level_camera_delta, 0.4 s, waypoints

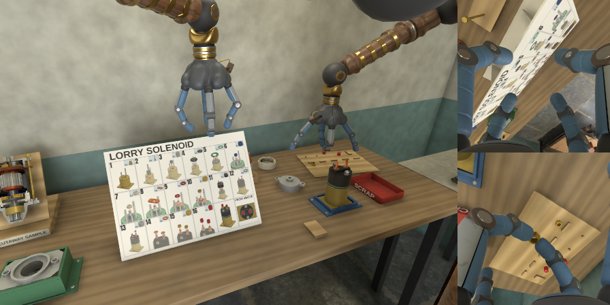R 364 439 937, 0 100 0, 9 0 100, 10, tips 0 -14 163, 122 0 174, 0 16 163, -121 0 175. L -63 250 712, 0 100 0, 99 0 16, 83, tips 0 51 179, 52 0 179, 0 -51 178, -52 0 179. Base. Camera 569, -1 43 90, 100 3 0

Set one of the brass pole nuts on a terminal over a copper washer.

R503461451499446500490t500504497i501500500m499493496r500500499 L500500500500500500501i499500500m500500500r500500500 B500500500
